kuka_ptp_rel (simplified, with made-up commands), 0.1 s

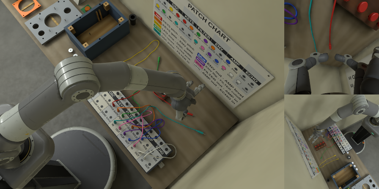R joints 22 54 -7 83 -23 31 -37, 669 -372 76, 16 -32 -93, 96 28 7, 16, tips 0 -21 158, 30 125 157, 0 19 160, -30 125 157. Torso joints 875. Base. Camera 311 -425 1184, 23 22 -95, 66 -75 -2

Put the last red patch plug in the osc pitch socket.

PTP_REL {A1 0.19, A2 1.70, A3 -0.19, A4 -0.59, A5 -0.19, A6 -1.90, A7 0.16}
GRIP(16.3)
